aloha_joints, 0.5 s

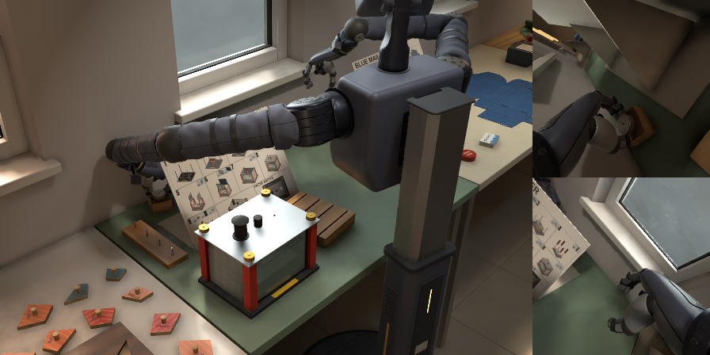R joints 100 51 -90 124 72 -67 50, 482 -113 308, 0 0 -100, 88 48 0, 56, tips 14 11 124, 24 82 126, 6 82 125, -10 40 66, -22 39 59. L joints 72 55 -100 47 143 -68 -128, 564 437 53, 25 -3 -97, 11 99 -1, 32, tips 15 -24 124, 24 -73 125, 6 -70 126, -10 -40 63, -21 -39 57. Torso joints 763. Base. Camera -933 966 1062, 72 -45 -53, -53 -85 -1
[1.248, 0.955, -1.739, 0.822, 2.494, -1.196, -2.230, 0.34, 0.015, -0.024, 0.124, 0.024, -0.073, 0.125, 0.006, -0.070, 0.126, -0.010, -0.040, 0.063, -0.021, -0.039, 0.057, 1.746, 0.887, -1.566, 2.167, 1.261, -1.178, 0.867, 0.58, 0.014, 0.011, 0.124, 0.024, 0.082, 0.126, 0.006, 0.082, 0.125, -0.010, 0.040, 0.066, -0.022, 0.039, 0.059, 0.763, 0.000, 0.000, 0.000]

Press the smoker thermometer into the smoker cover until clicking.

[1.252, 0.959, -1.739, 0.829, 2.491, -1.195, -2.225, 0.18, 0.016, -0.037, 0.121, 0.023, -0.064, 0.124, 0.006, -0.062, 0.122, -0.010, -0.040, 0.059, -0.021, -0.040, 0.054, 1.746, 0.894, -1.565, 2.172, 1.262, -1.177, 0.864, 0.58, 0.015, 0.011, 0.124, 0.024, 0.083, 0.126, 0.006, 0.082, 0.125, -0.010, 0.040, 0.065, -0.021, 0.038, 0.059, 0.763, 0.000, 0.000, 0.000]
